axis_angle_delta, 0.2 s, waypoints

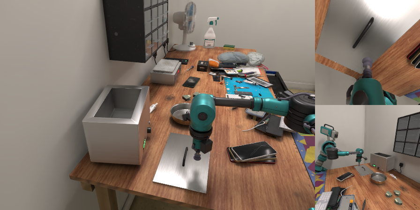R 372 -441 47, 0 0 -100, -64 -77 0, 40. Camera 356 98 554, 23 -83 -50, -96 -27 0

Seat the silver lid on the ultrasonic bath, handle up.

position: 0.0 0.0 -4.0; rotation: 0.28 -0.83 0.49 0.1; gripper: 0.0
